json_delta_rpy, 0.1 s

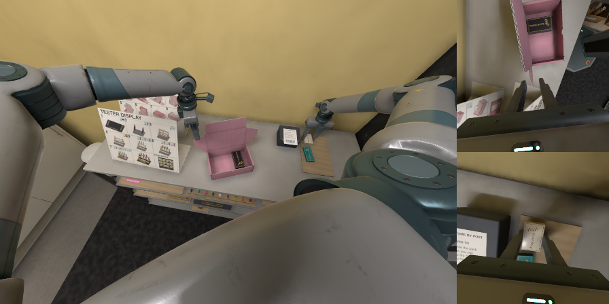R 425 -735 895, 0 0 -100, -55 -84 0, 50. L 588 -97 1104, 0 0 -100, -97 23 0, 34. Base. Head -26 57. Camera 118 -34 1655, 48 -23 -84, -44 -90 0

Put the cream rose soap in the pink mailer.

{"right": {"position": {"x": 0.5, "y": 0.1, "z": 25.4}, "grip": 0.36}}
